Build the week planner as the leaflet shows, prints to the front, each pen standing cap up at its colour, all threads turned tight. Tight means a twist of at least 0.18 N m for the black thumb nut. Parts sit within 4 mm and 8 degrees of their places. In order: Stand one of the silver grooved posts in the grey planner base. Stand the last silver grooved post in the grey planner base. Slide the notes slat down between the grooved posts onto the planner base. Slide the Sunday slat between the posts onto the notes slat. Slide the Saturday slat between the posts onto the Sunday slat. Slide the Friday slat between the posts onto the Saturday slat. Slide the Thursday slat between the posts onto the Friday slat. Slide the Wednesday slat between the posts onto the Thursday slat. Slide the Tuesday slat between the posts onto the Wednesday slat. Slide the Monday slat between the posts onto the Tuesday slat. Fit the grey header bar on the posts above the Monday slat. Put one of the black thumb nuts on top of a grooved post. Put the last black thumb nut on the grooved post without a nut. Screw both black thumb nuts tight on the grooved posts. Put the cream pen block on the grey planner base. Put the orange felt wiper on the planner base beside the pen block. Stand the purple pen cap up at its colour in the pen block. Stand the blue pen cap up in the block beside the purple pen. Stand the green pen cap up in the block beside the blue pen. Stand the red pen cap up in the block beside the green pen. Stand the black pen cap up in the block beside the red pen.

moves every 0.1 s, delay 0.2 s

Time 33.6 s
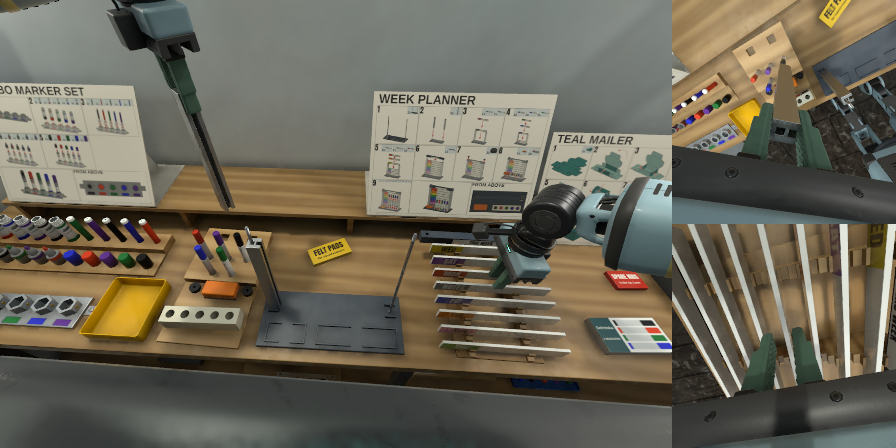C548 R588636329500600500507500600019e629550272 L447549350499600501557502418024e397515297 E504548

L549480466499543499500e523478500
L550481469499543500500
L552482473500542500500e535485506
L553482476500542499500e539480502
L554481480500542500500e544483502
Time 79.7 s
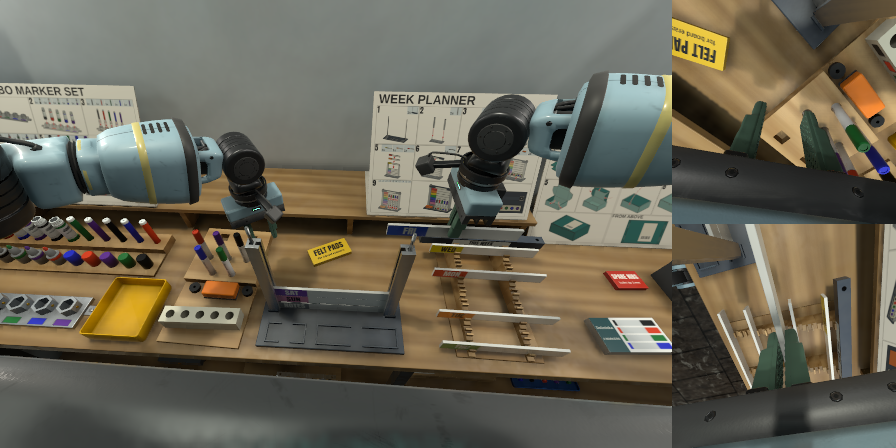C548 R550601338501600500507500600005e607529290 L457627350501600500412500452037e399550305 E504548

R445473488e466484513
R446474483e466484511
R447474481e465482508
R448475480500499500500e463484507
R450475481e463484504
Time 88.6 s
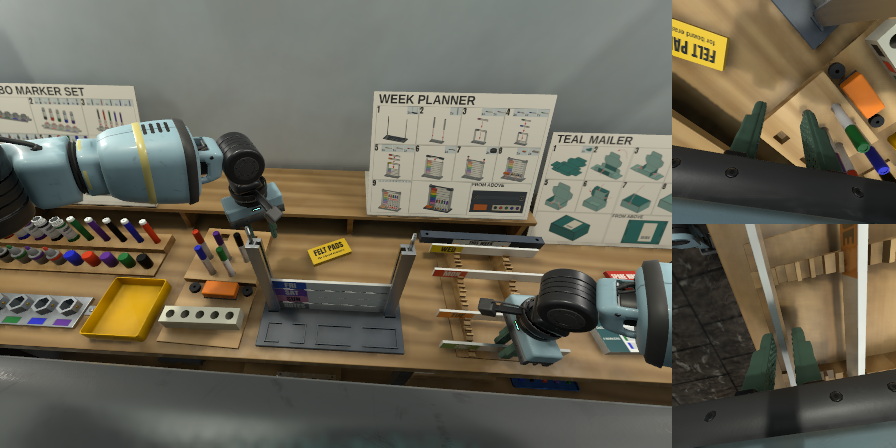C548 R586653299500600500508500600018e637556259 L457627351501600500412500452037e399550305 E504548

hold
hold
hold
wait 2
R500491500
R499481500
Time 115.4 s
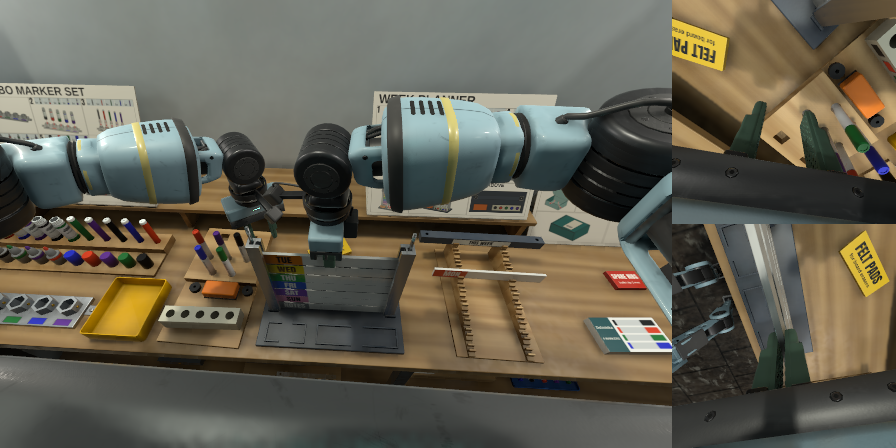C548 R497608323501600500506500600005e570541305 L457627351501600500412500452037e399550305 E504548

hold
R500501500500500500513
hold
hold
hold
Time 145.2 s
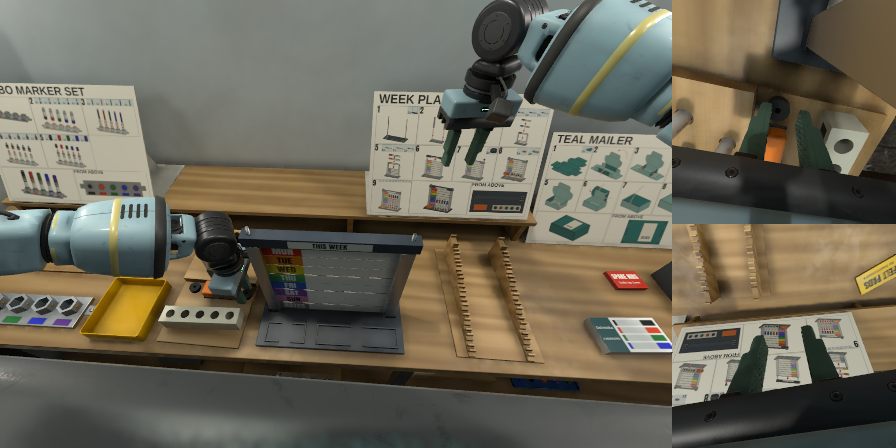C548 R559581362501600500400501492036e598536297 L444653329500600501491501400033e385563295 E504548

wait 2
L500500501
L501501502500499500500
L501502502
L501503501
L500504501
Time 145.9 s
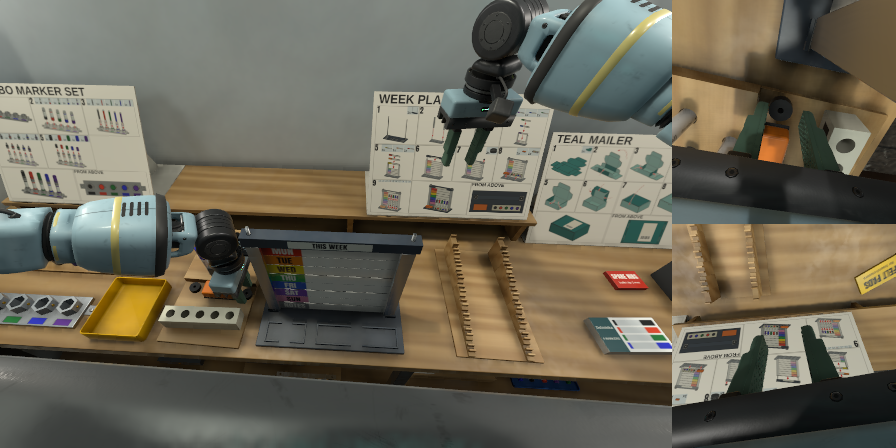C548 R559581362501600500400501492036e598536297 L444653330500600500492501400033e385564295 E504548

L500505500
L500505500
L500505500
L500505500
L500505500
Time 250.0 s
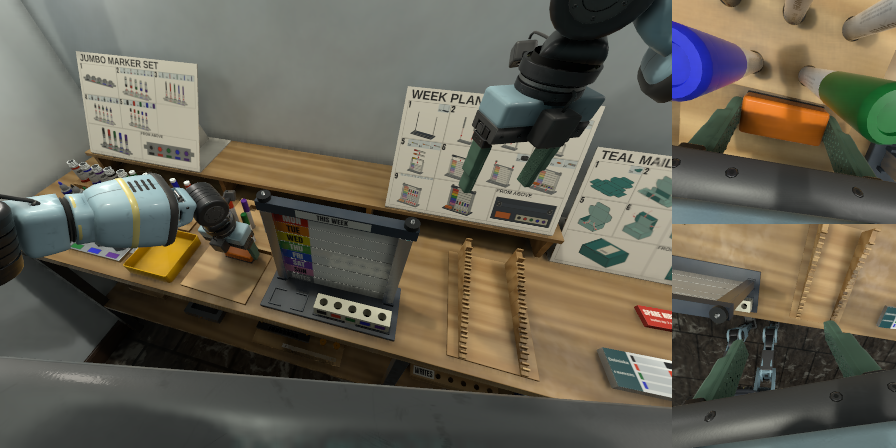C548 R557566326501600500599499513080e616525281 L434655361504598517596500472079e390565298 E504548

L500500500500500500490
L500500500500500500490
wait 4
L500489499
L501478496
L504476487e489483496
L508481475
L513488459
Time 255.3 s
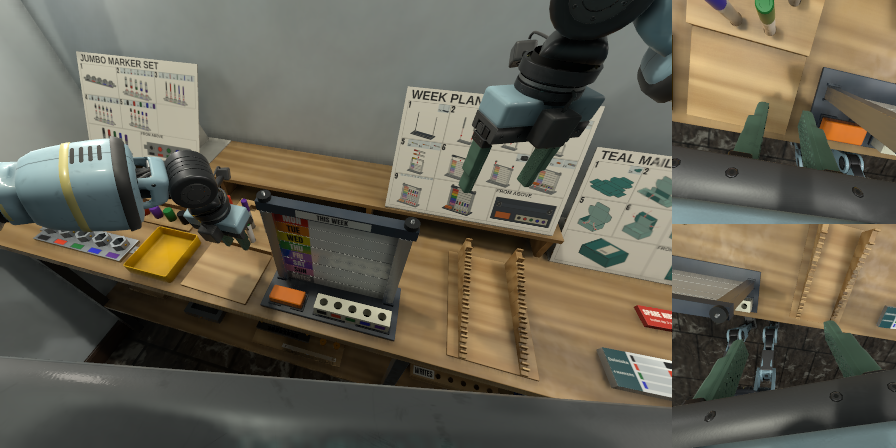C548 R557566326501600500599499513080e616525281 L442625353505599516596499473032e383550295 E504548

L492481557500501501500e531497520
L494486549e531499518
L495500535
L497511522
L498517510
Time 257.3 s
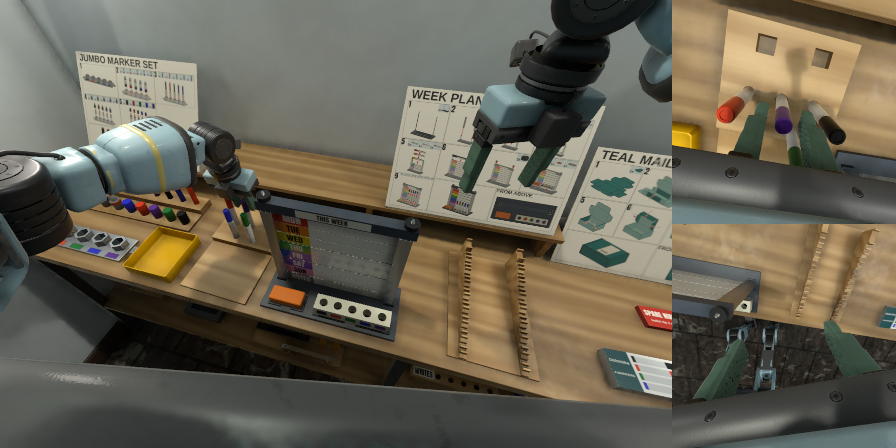C548 R556566326501600500599499513080e616525281 L437633383504598517596501471024e404558307 E504548

hold
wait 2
L499492500
L499482500
L500473500e496483500
L501467499
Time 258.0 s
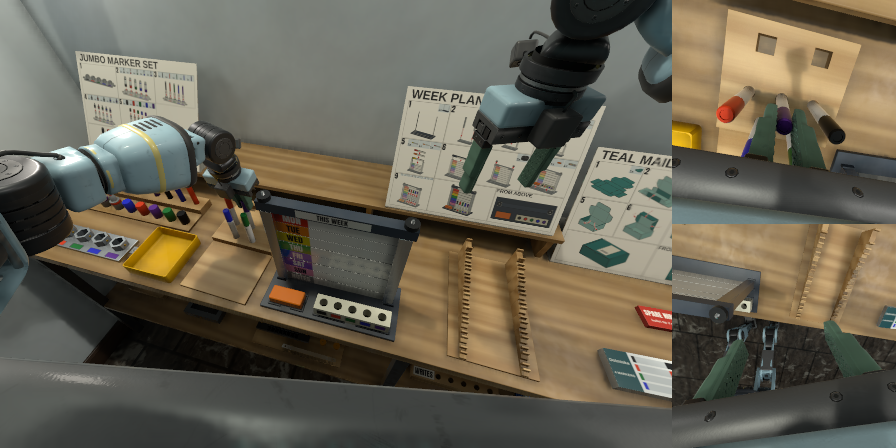C548 R556566326501600500599499513080e616525281 L437631383504598517596501471016e403556306 E504548

L501456498
L501447495499500500500
L501446487e487472493
L503452477e482473489
L504465464e475480484
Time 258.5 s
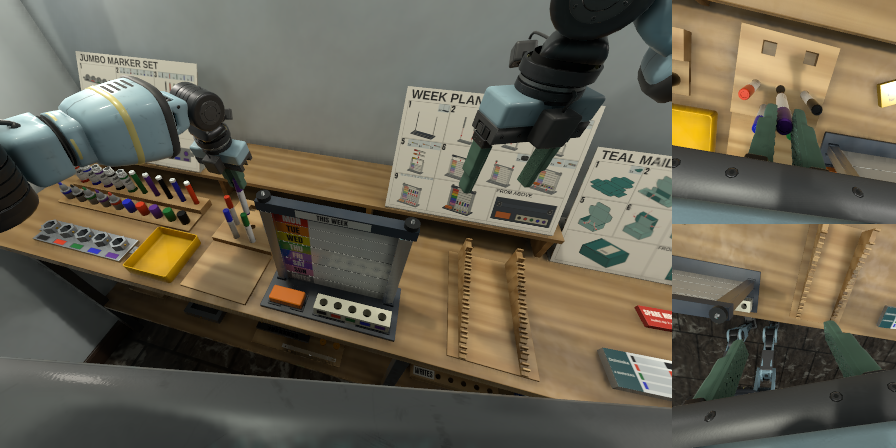C548 R556566326501600500599499513080e616525281 L438608382505598517596501471016e398544305 E504548

L506477454e471487481
L508491446e470493478
L509502440e472498478
L512508439499499499500e476500480
L516512439
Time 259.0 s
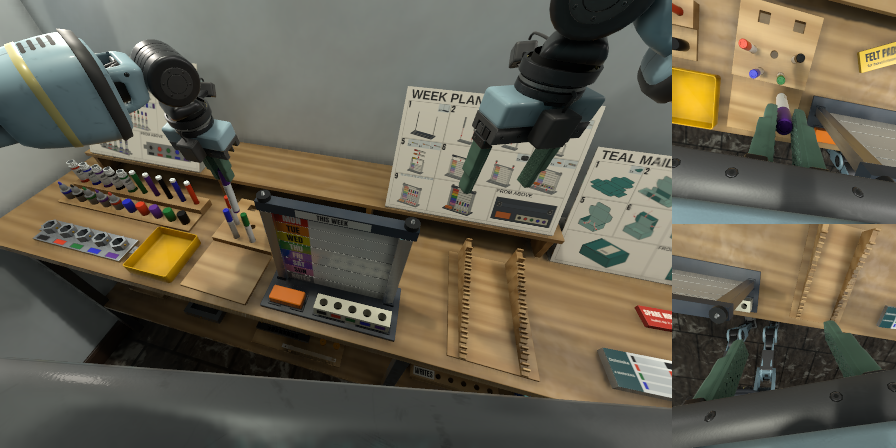C548 R557566326501600500599499513080e616525281 L441594359504598518596501471016e383537294 E504548

L524512443
L533512448
L543513456499499500500
L550512465e533498526
L555511474e544497531
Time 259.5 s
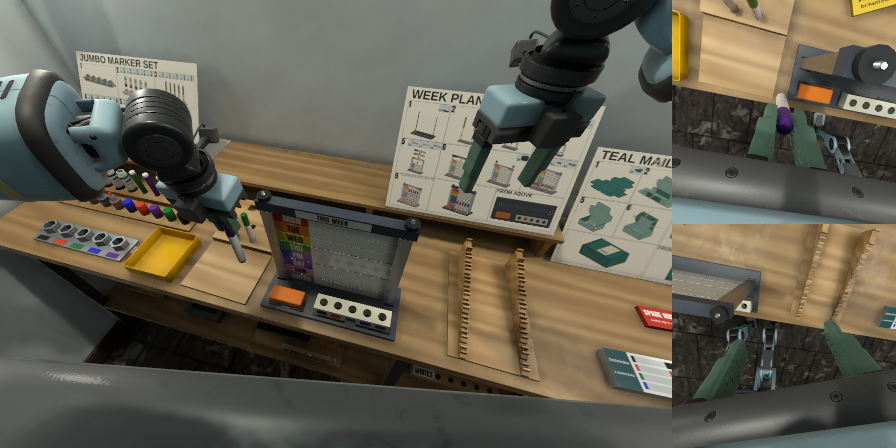C548 R557566326501600500599499513080e616525281 L454599329505598518596500473016e382538294 E504548

L558510479500500500500e552500532
L559511482e557504530
L560509484e560504525
L560510483e562505519
L559510483e562507514
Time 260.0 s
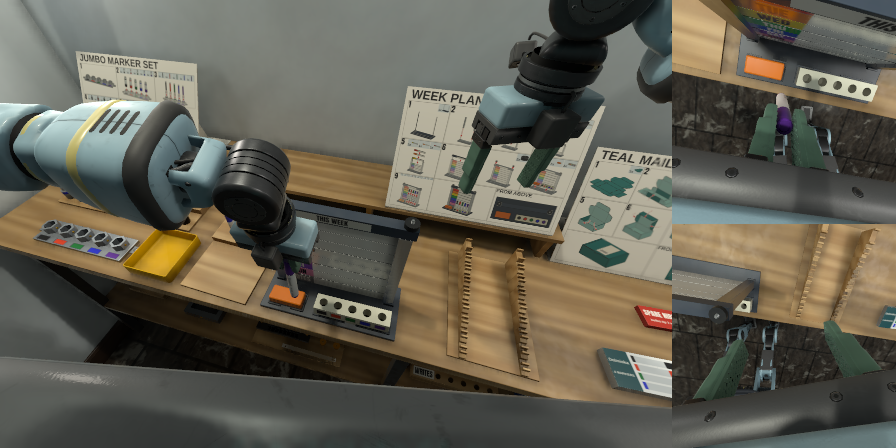C548 R557566326501600500599499513080e616525281 L485605316504598517596501473016e411539310 E504548

L557510485501499499500e560508508
L553511488e555510504
L542512496e543509500
L531516505
L519517514
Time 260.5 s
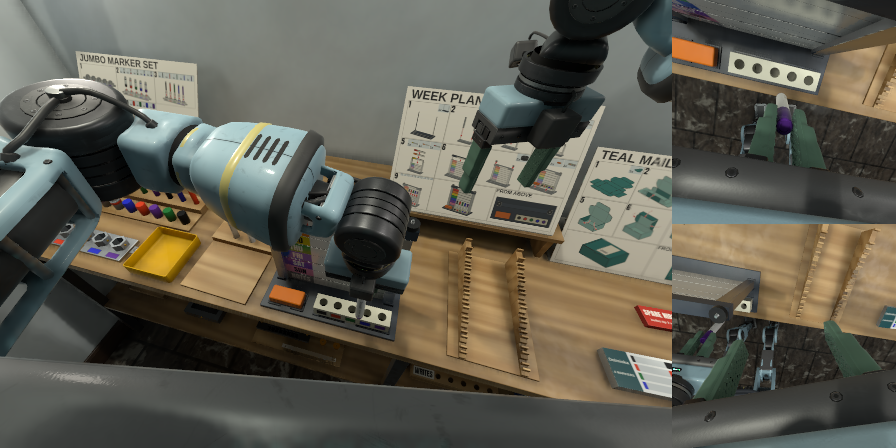C548 R556566326501600500599499513080e616525281 L516611308504598518597500474016e442543314 E504548

L511518516
L505515512
L502511506
L500506502
hold
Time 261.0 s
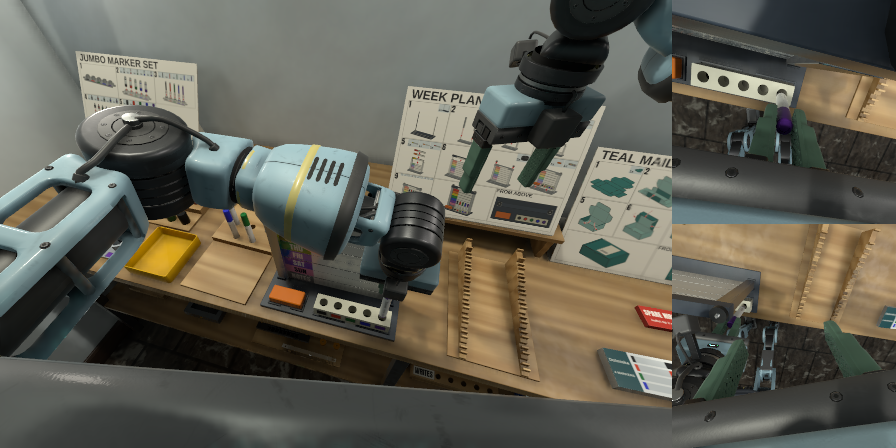C548 R556566326501600500599499513080e616525281 L524619314505598518597500474016e447549313 E504548

hold
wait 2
L500501499
L500502498
L501504499
L501505500
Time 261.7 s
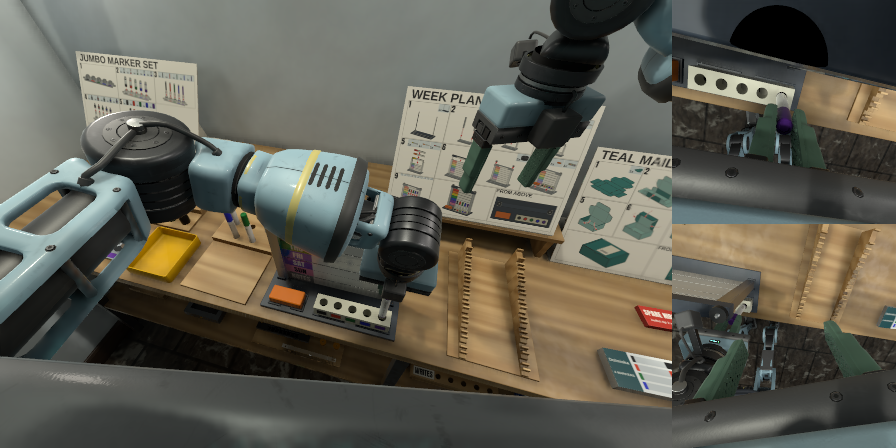C548 R556566326501600500599499513080e616525281 L524621314505598518597500475016e447549313 E504548

L500506500
L500505500
hold
hold
hold
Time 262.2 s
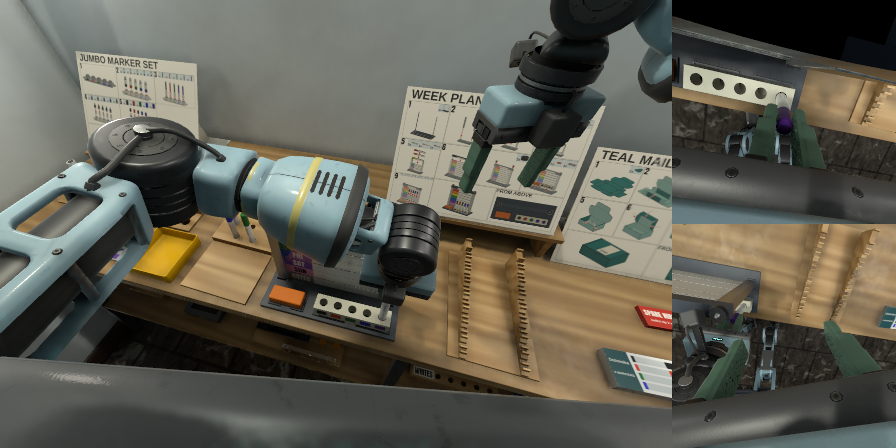C548 R556566326501600500599499513080e616525281 L524623314505598518597500475016e448551313 E504548

L499506500
L499512500
L499514500
L500513500
L500508500
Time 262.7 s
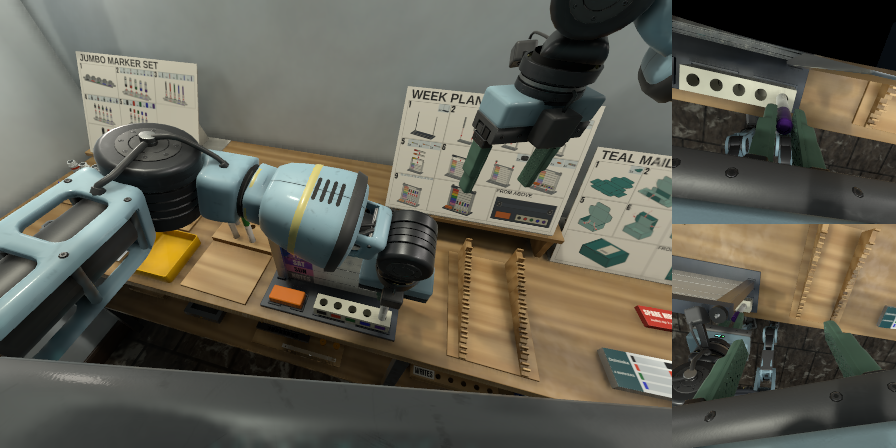C548 R556566326501600500599499513080e616525281 L524627314505598518597500474016e448553313 E504548

hold
hold
L500500500499500500510
L500500500499500500508
hold
hold
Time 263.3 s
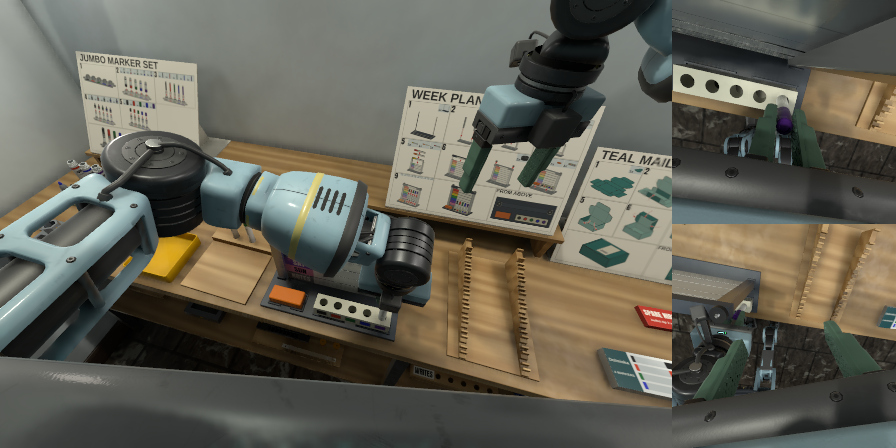C548 R556566326501600500599499513080e616525281 L524630314505598517597500475025e448555313 E504548

L500498500
L500490500e499491501
L500481499e498485501
L498478494
L494479488500500500508
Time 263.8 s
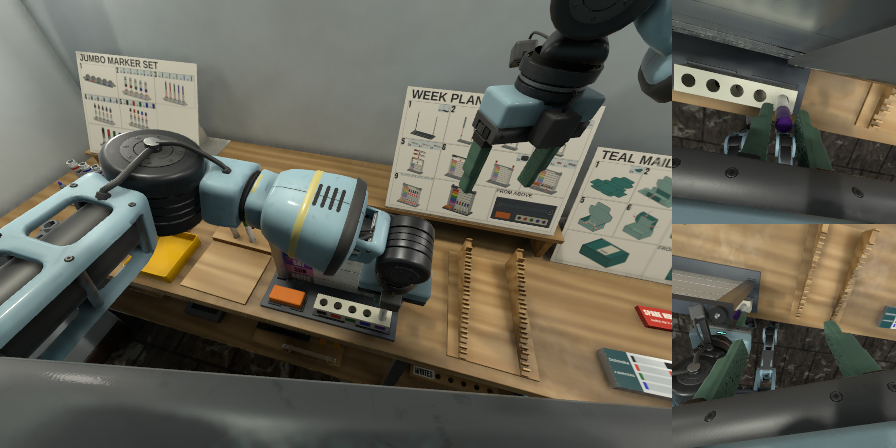C548 R556566326501600500599499513080e616525281 L524627314505598517597500474024e448552313 E504548

L486481485
L477482487
L464488497
L453495507e453491500
L445498513
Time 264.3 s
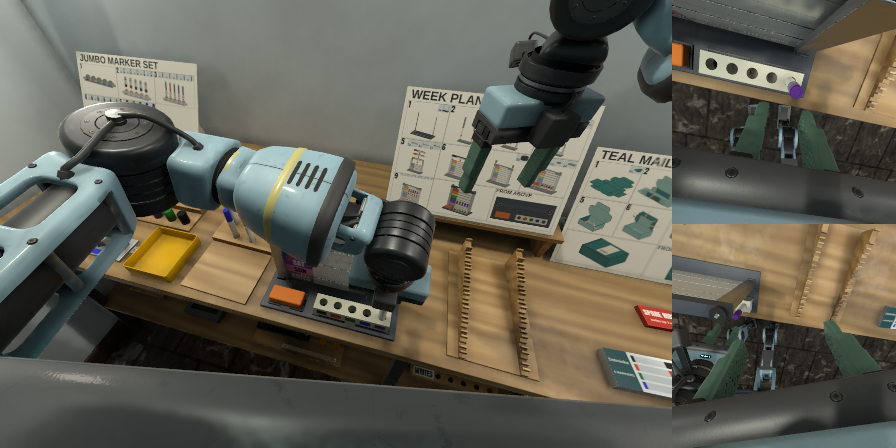C548 R556566326501600500599499513080e616525281 L516616308505598518597499474032e437546314 E504548

L441499516
L440499517500501500500
L440499517e439495480
L440499518e442494475
L441499519e446497471
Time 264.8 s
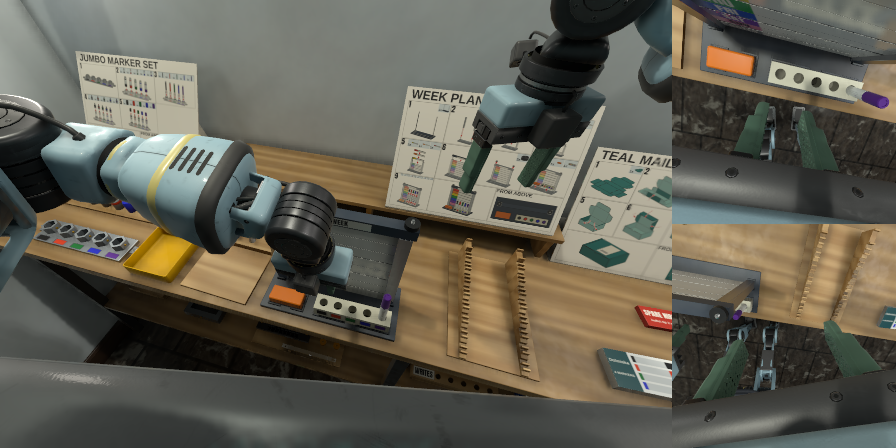C548 R556566326501600500599499513080e616525281 L485615315506598518596499473032e404543308 E504548

L442500522499501501500e451499469
L445500527e459500470
L449499535e469500475
L455499542e479501482
L462499549e492501493
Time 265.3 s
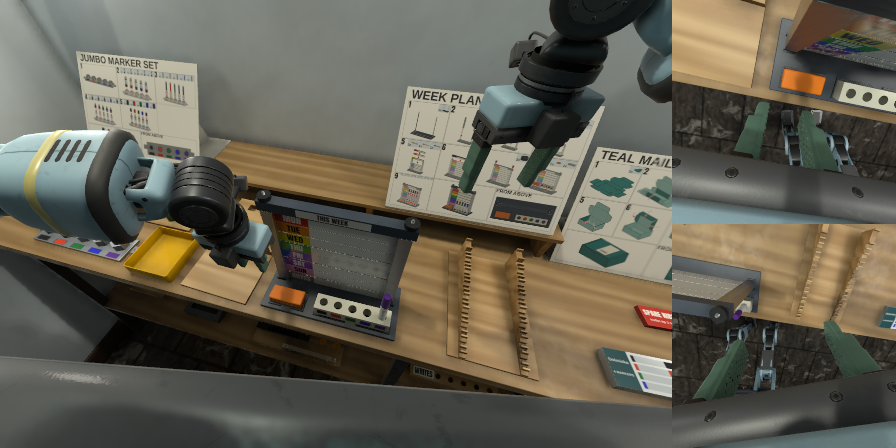C548 R557566326501600500599499513080e616525282 L454615328505598517596500472032e380542292 E504548

L468498554500501500500e502500502
L474499557e511501510
L478499558e517503516
L482500553e520504517
L485504545e521506517
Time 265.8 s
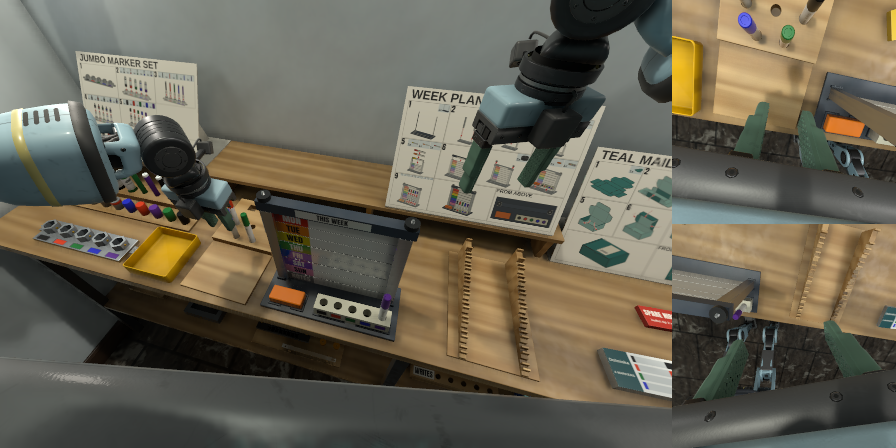C548 R557566326501600500599499513080e616525281 L435614356505599516596499472032e382543294 E504548

L490509532
L494520519501501501500
L498521509
L500516503
L500508500
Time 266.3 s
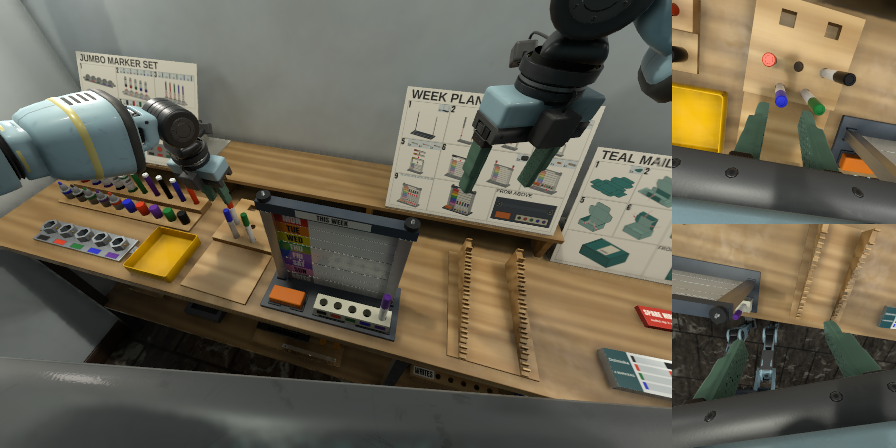C548 R556566326501600500599499513080e616525281 L428620374505599516596500471032e390548300 E504548

hold
hold
L501512500
L501523500500499500500
L501525500
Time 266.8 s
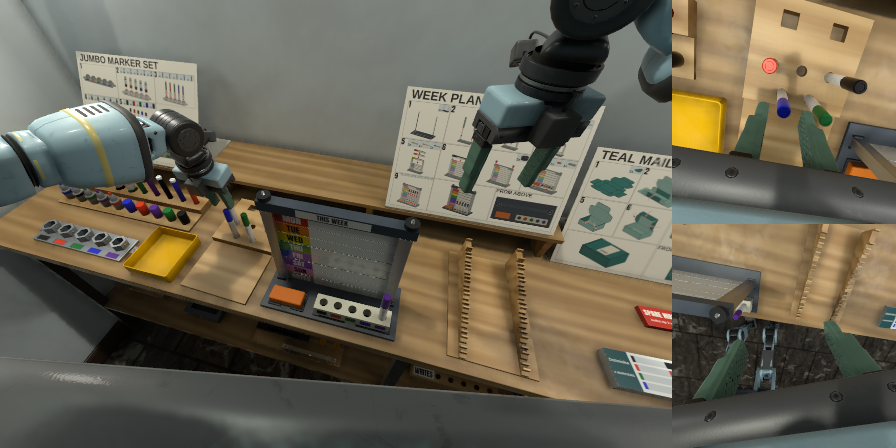C548 R556566326501600500599499513080e616525281 L428623374505598517596500471032e390550300 E504548

L501518500
L501510500
hold
hold
L500500499500500500468
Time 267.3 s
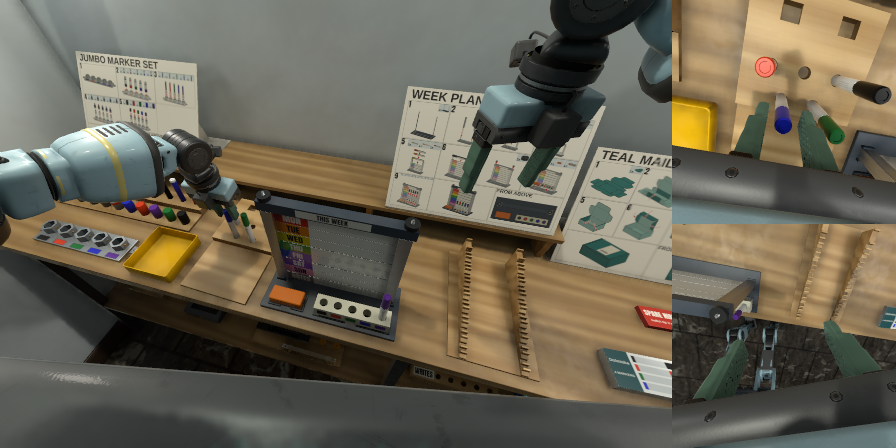C548 R556566326501600500599499513080e616525281 L428633374505599516596500472032e392554301 E504548

hold
L499500500
hold
hold
hold
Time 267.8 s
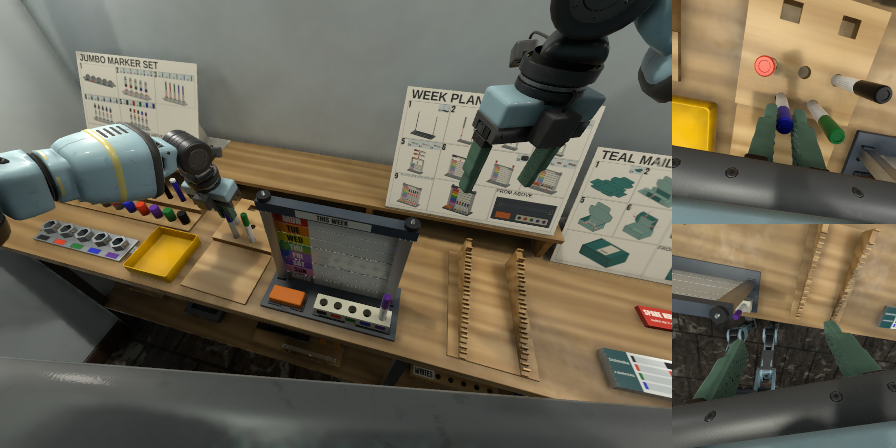C548 R556566326501600500599499513080e616525281 L428633374505599517596500472016e392554301 E504548

L500491500
L500481500e497488499
L501474498e495484497
L503473492e492485495
L507477481e487486491
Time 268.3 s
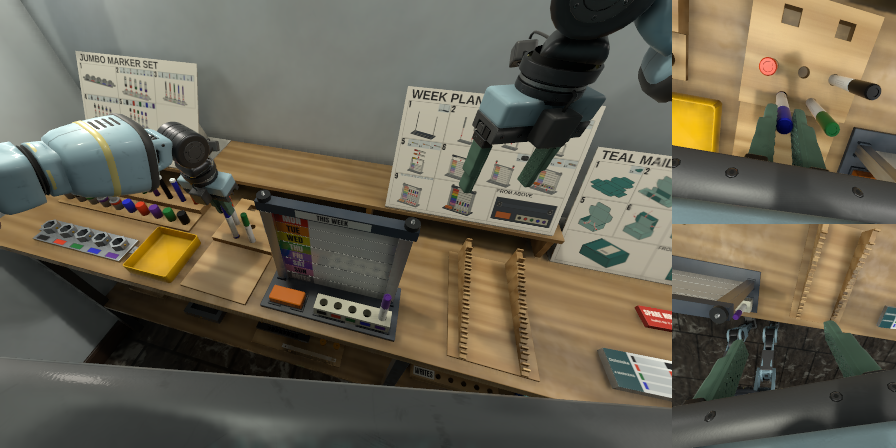C548 R556566326501600500599499513080e616525281 L428626374505598517596500472016e390550300 E504548

L511485469
L516491454
L521494444
L525496440499499499500e483494485
L528496440e490494491
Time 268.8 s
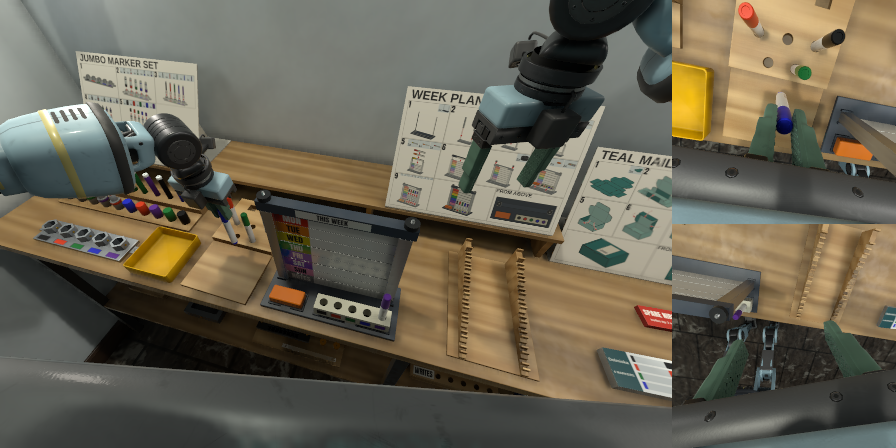C548 R557566326501600500599499513080e616525281 L436618355505598518596501472016e380545293 E504548

L535496444499499500500e500495500
L542495450
L550495458
L555497465
L560496473499499500500e548496533
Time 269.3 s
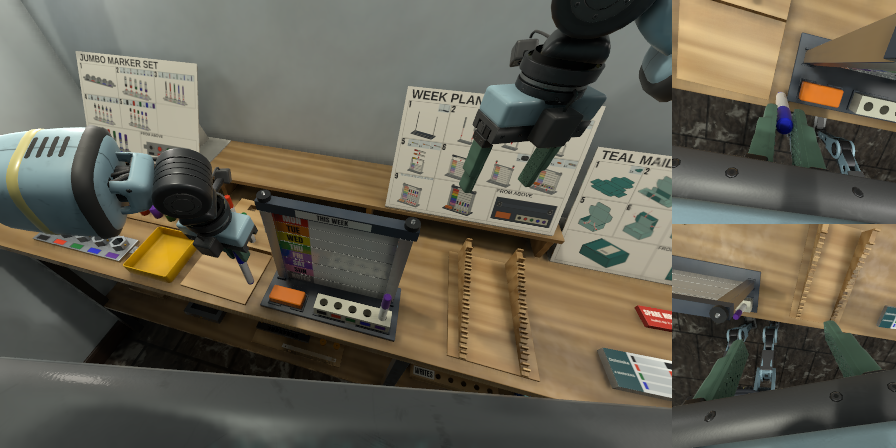C548 R557566326501600500599499513080e616525281 L457615326505598518596500473016e383543295 E504548

L562495479e556495532
L563495482e560497528
L563496481e563499523
L562496482e563501517
L559497485500499500500e561502511
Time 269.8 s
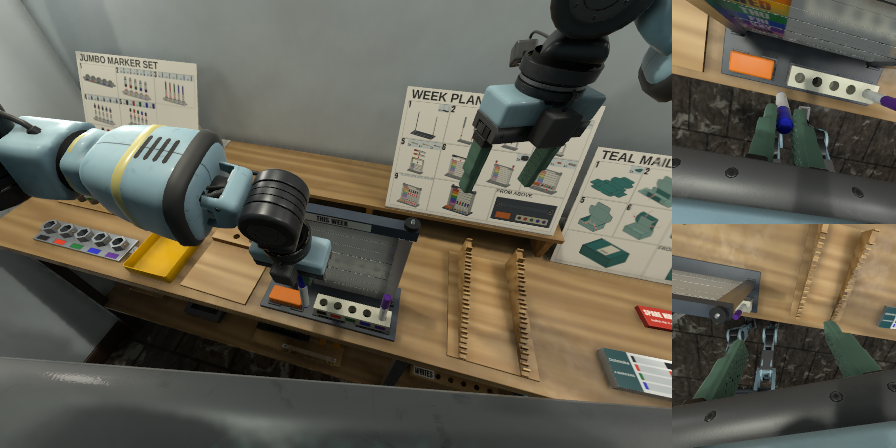C548 R556566326501600500599499513080e616525281 L490613314505599516597500474016e413541311 E504548

L549502493e550504505
L537508501
L524513511
L514517517
L506516513
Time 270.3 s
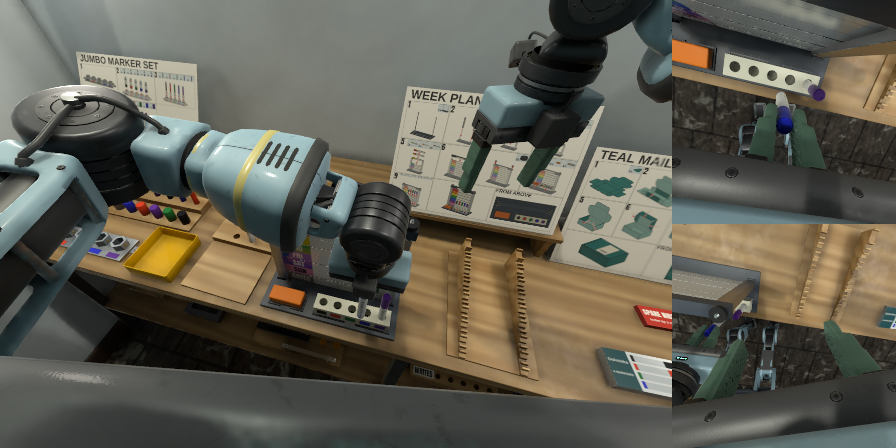C548 R556566326501600500599499513080e616525282 L514615312504599516597500475016e438544314 E504548

L502512506501500499500
L501506502
hold
hold
hold
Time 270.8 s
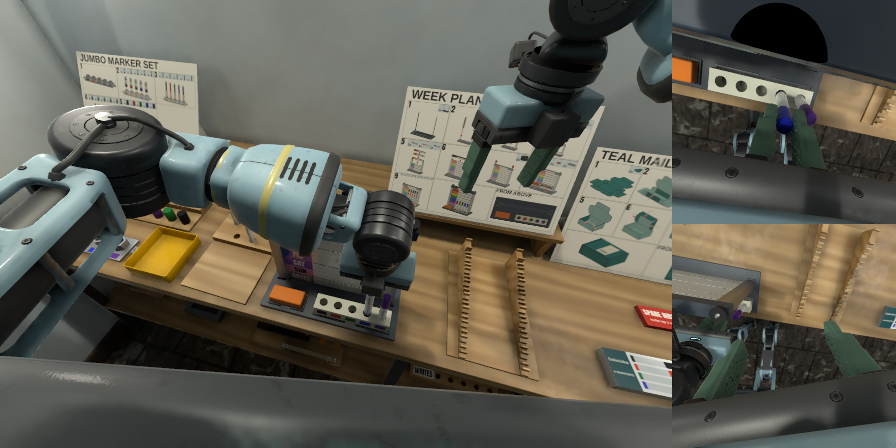C548 R556566326501600500599499513080e616525281 L516620316505598517597499475016e440548314 E504548

L499501500
hold
L500502500
L500503500
L500504500
L500505500
L500505500
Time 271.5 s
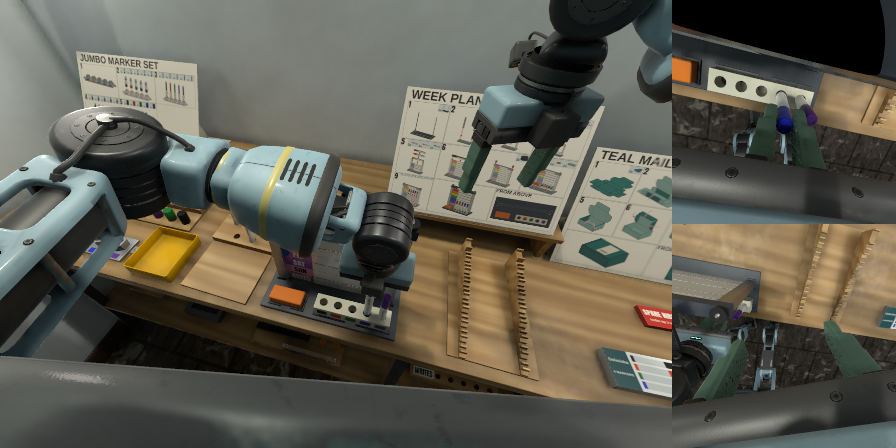C548 R557566326501600500599499513080e616525281 L516622316505598517597499475016e439549314 E504548

L500504500
L500503500
hold
hold
hold
